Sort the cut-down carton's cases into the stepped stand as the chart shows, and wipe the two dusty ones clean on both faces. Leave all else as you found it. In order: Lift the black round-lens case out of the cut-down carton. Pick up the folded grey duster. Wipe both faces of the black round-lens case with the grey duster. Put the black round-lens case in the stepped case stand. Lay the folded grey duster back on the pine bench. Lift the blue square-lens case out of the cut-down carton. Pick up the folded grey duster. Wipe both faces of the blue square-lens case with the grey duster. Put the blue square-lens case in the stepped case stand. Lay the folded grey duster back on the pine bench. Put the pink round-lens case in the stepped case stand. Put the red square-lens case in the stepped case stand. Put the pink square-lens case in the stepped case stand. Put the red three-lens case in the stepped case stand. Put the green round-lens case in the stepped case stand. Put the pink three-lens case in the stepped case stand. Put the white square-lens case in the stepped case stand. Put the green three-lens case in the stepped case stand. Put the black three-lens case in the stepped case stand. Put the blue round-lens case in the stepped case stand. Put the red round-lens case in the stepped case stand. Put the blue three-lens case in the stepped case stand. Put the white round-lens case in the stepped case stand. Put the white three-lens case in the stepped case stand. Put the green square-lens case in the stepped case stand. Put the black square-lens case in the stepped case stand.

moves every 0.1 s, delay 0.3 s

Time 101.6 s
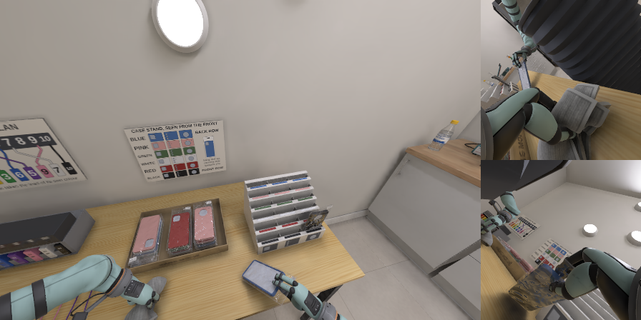C535 R530645297439556556460417539006t512529604i520547605m506547606e624600242 L432662290500600500400500509010t513482605i518460605m503458607e373585242 E506532

Lt499547485i501440488m501437485
Lt500544480i499443480m503452484
Lt500522486i499468484m502477488
Lt501507494m501493494
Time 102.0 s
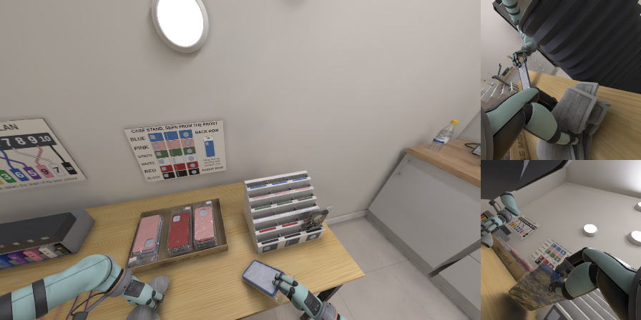C535 R530645297439556556460417539006t512529604i520547605m506547606e624600242 L432662290500600499400500509078t512510602i519423606m501416605e373585242 E506532

Li500497498m500496497
Lt500501499
Lt500500499
R500497499 L501498499t500497503i500504503m500504503
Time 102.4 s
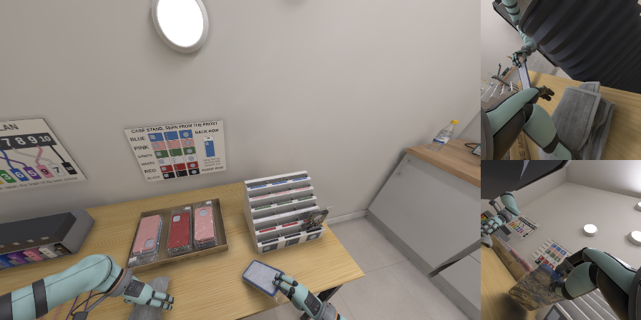C535 R530645297439556556460417539006t512529604i520547605m506547606e624600242 L432662290500600499400500509081t513531590i518391590m503391592e373585242 E506532

R500492499t502518494m499491496 L501495499t500491507i500510507m500510507
R499484500499500499500t502517494i499494498m499492496 L500492499t500489509i500513509m500513509
R495472504498502499500t502516495 L500488499t500491507i500512508m500512508
R490462509498504501500 L500483499t500494504i500511507m500512507
R482462518498506504500t501515495i499494498 L500479500t500496502i500506504m500505503
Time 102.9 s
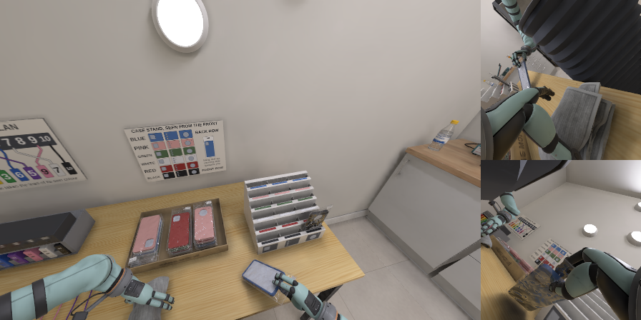C535 R530643297439556556460417539006t512529605i520547605m506548606e625598241 L432661290500600500400500509081t513526594i518396595m503396596e372584242 E506532

R474466526498507507500e483519515 L501477501t500495503i500505503m500505503
R469468529498508509500m500493496e476522524 L504477507500499500500t500494503
R469470531497509509500t501514495e471523527 L507479514500498500500t500498501m500501500
R469471532497510509500e466522528 L510483521500497499500t500496501i500506502m500503501
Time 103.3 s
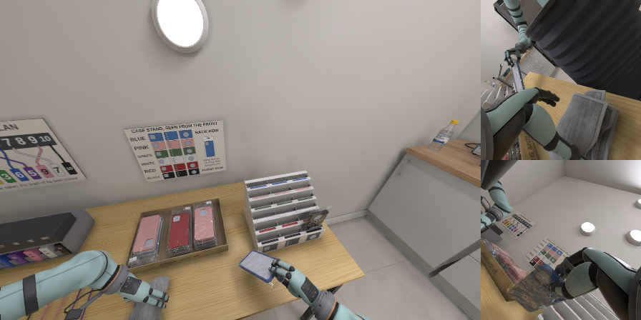C535 R524628303441557558465418545006t513529605i520548605m505548606e622602244 L432654290500600500400500509081t513518600i518408603m503408604e370577243 E506532

R469471531498510509500e462520529 L512487525500496499500t500497501i500501500m500501500
R470469531497509508500e460515531 L513488527500496500500t500495502i500502501m500502501
R472468532496509507500e459510532 L514489527500496500500t500498501i500498499m500499500
R475466534495510505500e459504534 L514490528500496500500t500500501
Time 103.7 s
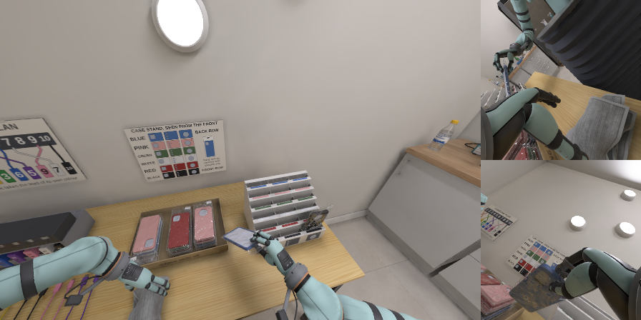C535 R510616317442551563483416552006t513529605i520548605m506548606e608611256 L435646297501600500400501505081t513512602i518413605m503411605e371577249 E506532

R480464535493510502500e461496536 L514492528501496500500
R486463536491509499500e466486538 L515494528501496499500
R492461536489508496500e471477539 L515495528501496499500
R499462534487507492500e477469538 L515496528501496500500
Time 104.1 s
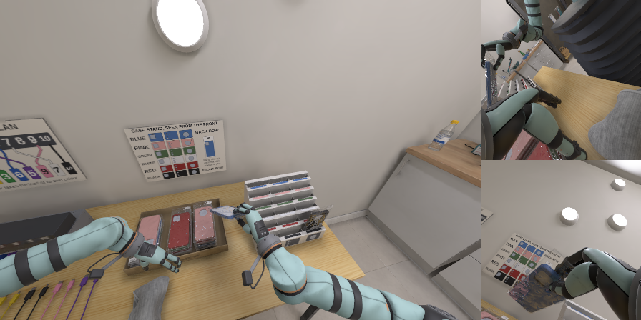C535 R498602332446551567498420560006t513529605i520548605m506548606e591612271 L441642310500600499400500499081t512511603i518414605m503410605e375581259 E506532

R506465531486505489500 L515498528501496500500
R511468527487503487500 L515499528501496500500
R514471522487502487500 L514500528501496500500
R516474519487502487500 L514501528500496500500
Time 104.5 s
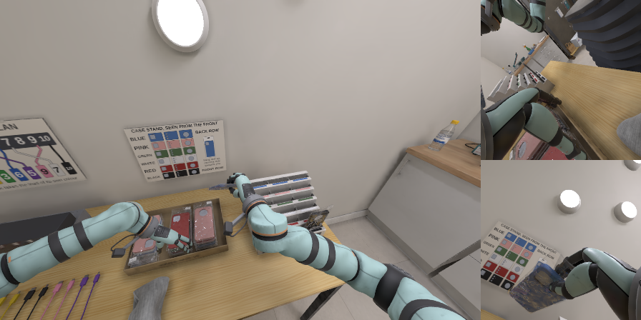C535 R496587348458567561498432573006t513529605i520548605m506548606e581600287 L448641323501600499400501493081t513511603i518414605m503410605e381587269 E506532

R517477518487501486500 L515501528501495500500
R518478517487500486500 L515502528501495500500
R518478516488500487500 L514502528501496500500
R518479517488500487500 L513502526501496500500
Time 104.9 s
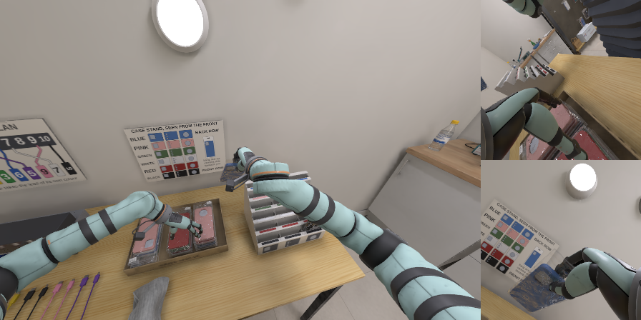C535 R502577358475585547488449585006t513529605i520548605m506548606e578584296 L454642336502600499401501487081t513511603i518414605m503410605e389591278 E506532

R518479516488500487500 L512501523501496500500
R516480514489500488500 L510500519501497500500
R514482512490501489500 L508500514501498500500
R511487508493500492500 L505500508
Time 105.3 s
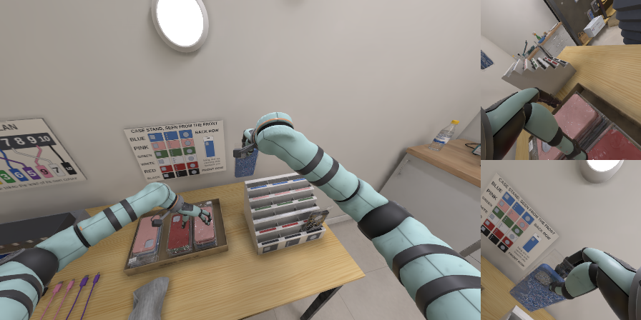C535 R510569366494595529480470593006t513529605i520548605m506548606e575568302 L460644348502600499402502481081t513511603i518414605m503410605e397593286 E506532

R507492504497500496500 L503499504501499500500
R504495501499500498500 L502498502
hold
hold
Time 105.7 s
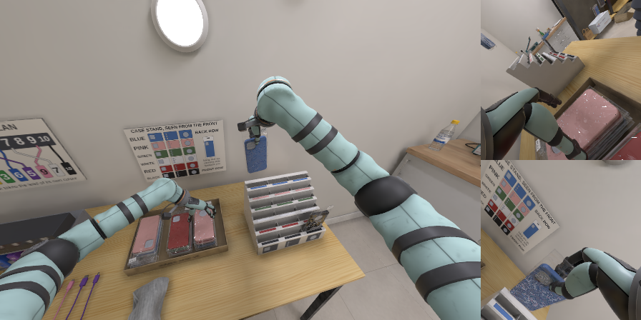C535 R516563370508598516476486596006t513529605i520548605m506548606e571559303 L462645354502600499402502478081t513511603i518414605m503410605e401594289 E506532

L501499498
hold
hold
R502499498 L501498498
hold
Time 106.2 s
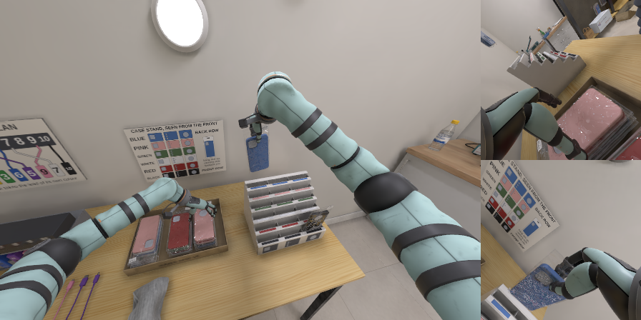C535 R517562371509598515476487596006t513529605i520548605m506548606e571558304 L463645355502600500403502478081t513511603i518414605m503410605e401594290 E506532

hold
R501500498
R502505498 L501499499
R503512499499501501500 L501500499
R503524499 L501501499
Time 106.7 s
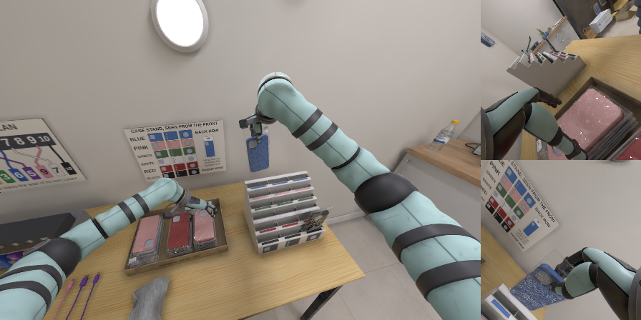C535 R517562371509598516476487596006t513529605i520548605m506548606e571559304 L463645354502600500403502478081t513511603i518414605m503410605e401594290 E506532

R503533499499500501500 L501502499
R503532500 L501504499
R502525502500501501500 L501505499501500500500
R500513503500504501500 L501504499
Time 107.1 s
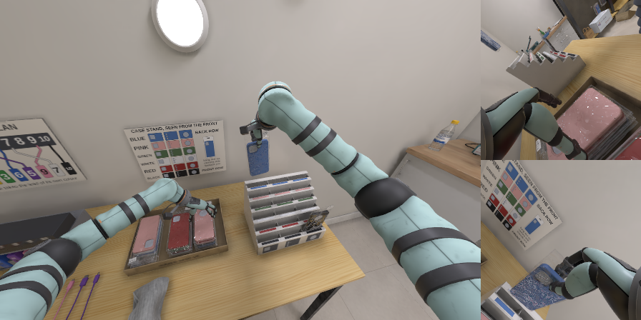C535 R517571371508599514477488597006t513529605i520548605m506548606e574565303 L463645355502600500403502478081t513511603i518414605m503410605e402595290 E506532

R499504503500507500500 L501504499
R499501503 L500504499
R499502502 L500503499
R497503500500498500500i498494497m499493497 L501501499
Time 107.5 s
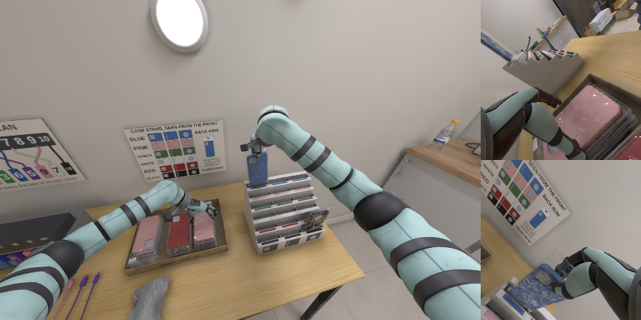C535 R517581372507599513481488598006t513529605i520548605m506548606e572569302 L463648355502600501403502478081t513511603i518414605m503410605e402596289 E506532

R495502498500495500500 L502501499
R495500498
R498500498500498501500 L501500498
R505506498500498503500
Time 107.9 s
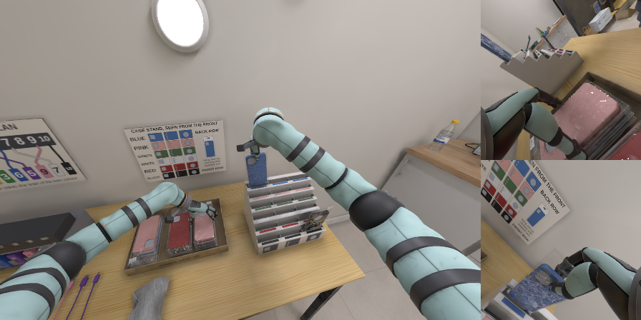C535 R516582373508599513482489598006t513529605i520548605m506548606e571570302 L463650355502600501403502478081t513511603i518414605m503410605e403597289 E506532

R512512499499498506500 L501500499
R516517500499499508500
R516519500499500508500 L501499499
R511516500499500505500
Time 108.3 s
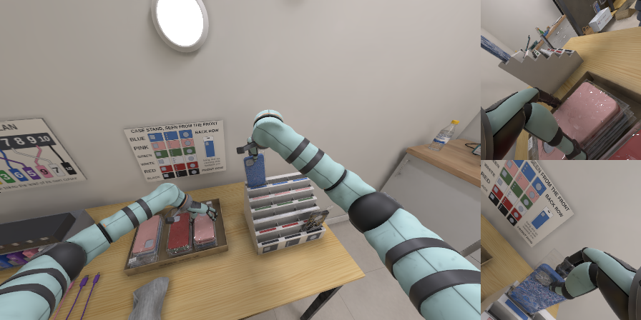C535 R516585373504599513478488597006t513529605i519548605m506548606e575573301 L463651355502600501403502478081t513511603i518414605m503410605e403597289 E506532

R505512499499500503500 L500499499
hold
R501500498
R501499499 Li500496499
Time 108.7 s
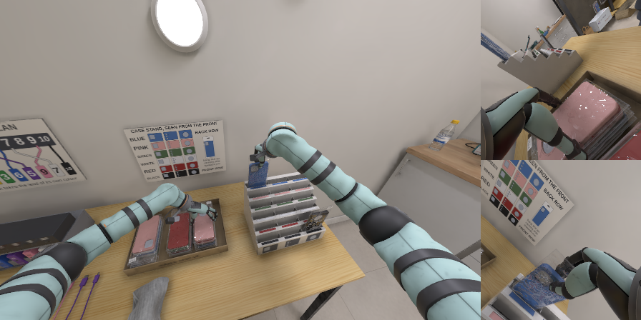C535 R521592374496599511478488597006t513529605i519548605m506548606e578578298 L463651355502600501403502478081t513511603i518414605m503410605e403597289 E506532

R501499499 Li500495498
Li500496499
Li500498499
hold
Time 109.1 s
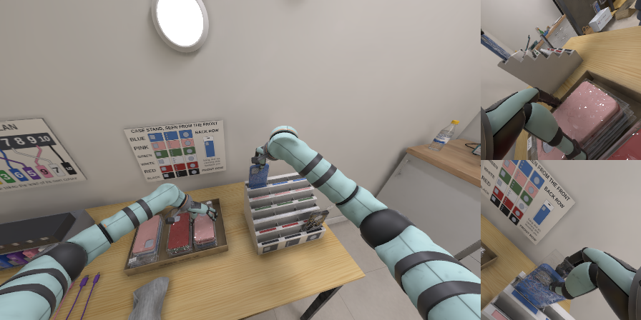C535 R521594374494599511479488597006t513529605i519548605m506548606e579579298 L463651355502600501403502478081t513511603i518413605m503410605e403597289 E506532

hold
L501498500
hold
L501498499
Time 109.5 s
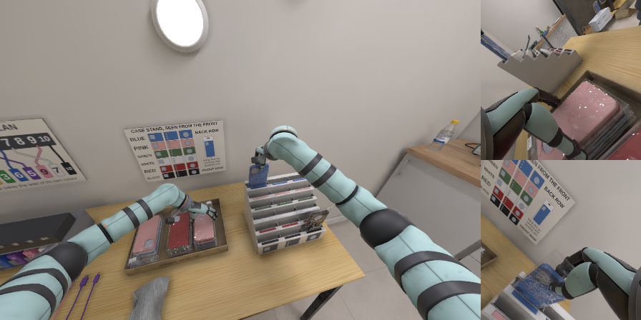C535 R521594374494599511479488597006t513529605i519548605m506548606e579579298 L463651355502600501403502478081t513511603i518411604m503410605e403597289 E506532

hold
Rt501507498i500497499m499496499 Lt500495502i500503502m500506500
Rt500500501i500499500m500499500 Lt500489502i500509502m500511500
Rt500499500i500501500m500501500 Lt500489501i500511501m500512500
Rt500499500i500502500m500502500 Lt500499500m500499500
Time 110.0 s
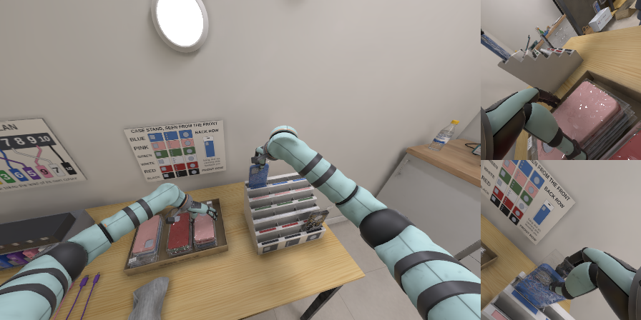C535 R521594374494599511479488597007t513529605i519548605m506548606e579579298 L463651355502600501403502478081t513510603i518411604m503412605e403597289 E506532

Rt500499499i500503500m500503500 Lt500494502i500499500m500499500
Rt500498500i500503500m500503500 Lt500489503i500500501m500501500
Rt500492499i500508500m500509499 Lt500491502m500501500
Rt500487500i500513500m500513499 Lt500491502i500503501m500502500
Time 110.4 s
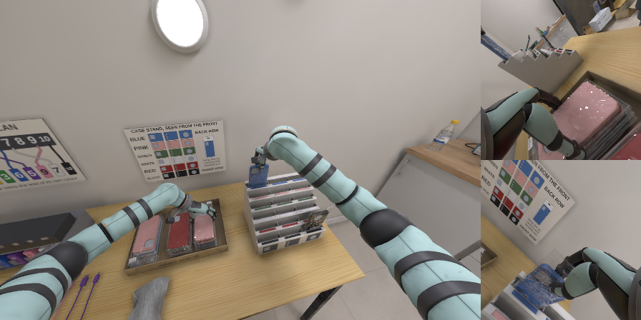C535 R521594374494599511479488597011t513527605i520551605m506551606e579579298 L463651355502600501403502478079t512508604i518417605m503416605e403597289 E506532

Rt500485499i500516500m500515499 Lt500491502i500503501
Rt500489500i500510500m499510500 Lt500489502i500504501m500503501
Rt500494500i500505500 Lt501488502i500505501m500504500
hold
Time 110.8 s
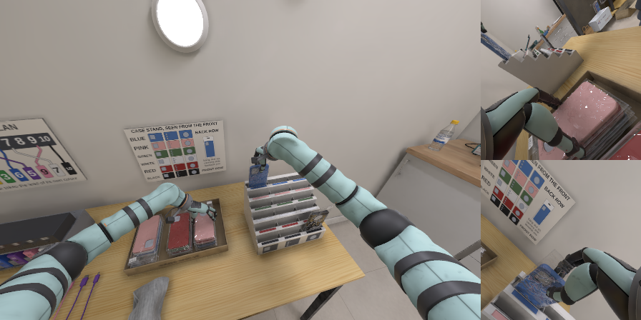C535 R521594374494599511479488597030t512518605i520561605m506561605e579579298 L463651355502600501403502478078t512506605i518416606m503416605e403597289 E506532

hold
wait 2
R501497499
R501496499
R501496499
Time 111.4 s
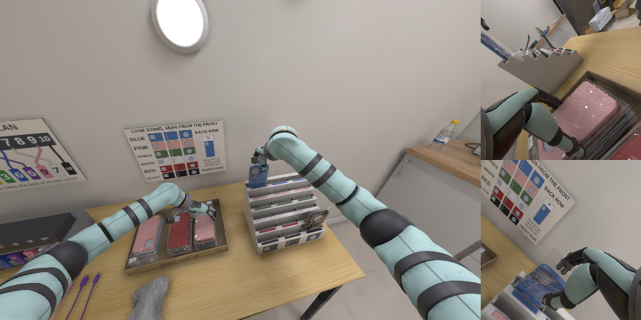C535 R521594374494599511479488597046t512510604i520568605m505568605e579579298 L463651355502600501403502478077t513505605i518416606m503416605e403597289 E506532

R500493499
R500489499
R501482499
R501474499
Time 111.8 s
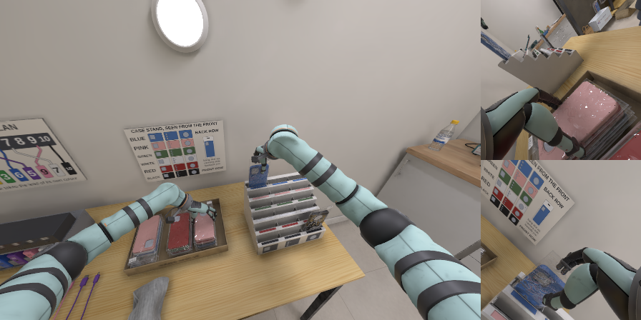C535 R521593374494599511479488597046t512510604i520568605m505568605e579578299 L463651355502600501403502478077t513505605i518416606m503416605e403597289 E506532

R501468498 L501499499
R501464497499500500500 L501497499
R500469491496501501500e499478505 L500494498
R499480482491502504500 L500490498
